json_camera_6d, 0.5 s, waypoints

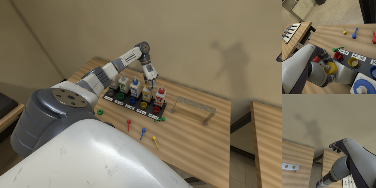R 417 -131 355, 0 61 79, 69 -57 44, 96, tips 15 -12 123, 21 106 124, 4 106 125, -13 107 122, -28 104 102. L 46 -57 791, 1 63 78, -51 -66 55, 31, tips 14 -23 124, 23 -69 125, 6 -70 125, -10 -43 56, -22 -41 51. Base. Head 44 52. Camera 774, 0 -61 -79
{"right": {"position": [0.417, -0.131, 0.355], "rotation": [-0.720, -0.548, 0.425, 0.694, -0.569, 0.441], "gripper": 0.096, "thumb": [0.015, -0.012, 0.123], "index": [0.021, 0.106, 0.124], "middle": [0.004, 0.106, 0.125], "ring": [-0.013, 0.107, 0.122], "little": [-0.028, 0.104, 0.102]}, "left": {"position": [0.046, -0.057, 0.791], "rotation": [-0.862, 0.401, -0.312, -0.507, -0.664, 0.550], "gripper": 0.031, "thumb": [0.014, -0.023, 0.124], "index": [0.023, -0.069, 0.125], "middle": [0.006, -0.070, 0.125], "ring": [-0.010, -0.043, 0.056], "little": [-0.022, -0.041, 0.051]}, "base": [0.000, 0.000, 0.000], "head": [0.766, 0.911]}

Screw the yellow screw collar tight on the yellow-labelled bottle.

{"right": {"position": [0.417, -0.131, 0.355], "rotation": [-0.720, -0.548, 0.426, 0.694, -0.569, 0.441], "gripper": 0.096, "thumb": [0.015, -0.012, 0.123], "index": [0.021, 0.106, 0.124], "middle": [0.004, 0.106, 0.125], "ring": [-0.013, 0.107, 0.122], "little": [-0.028, 0.104, 0.102]}, "left": {"position": [0.047, -0.057, 0.791], "rotation": [-0.607, 0.628, -0.487, -0.794, -0.462, 0.394], "gripper": 0.042, "thumb": [0.015, -0.018, 0.124], "index": [0.023, -0.074, 0.125], "middle": [0.006, -0.074, 0.126], "ring": [-0.010, -0.043, 0.057], "little": [-0.021, -0.041, 0.051]}, "base": [0.000, 0.000, 0.000], "head": [0.766, 0.911]}
